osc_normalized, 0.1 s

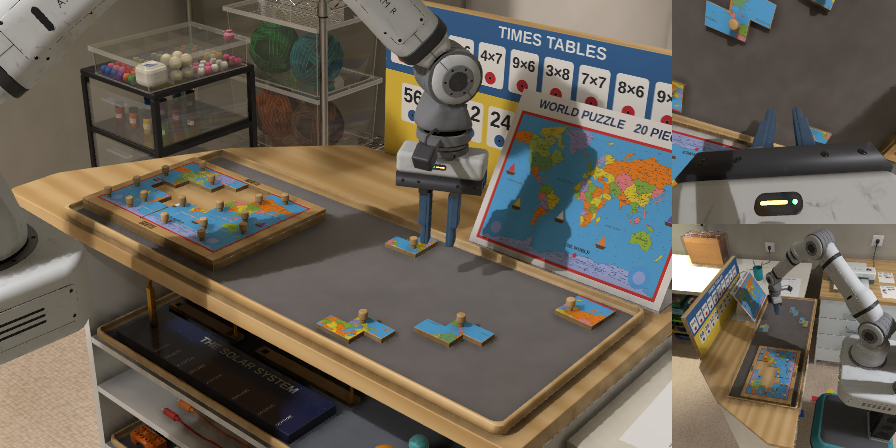R 566 -299 78, -1 1 -100, -48 88 1, 22. Base. Camera -355 -1034 667, 63 64 -44, 71 -71 0

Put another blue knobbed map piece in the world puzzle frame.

[0.048, -0.144, 0.001, 0.000, 0.000, 0.000, 0.59, 0.000, 0.000, 0.000]
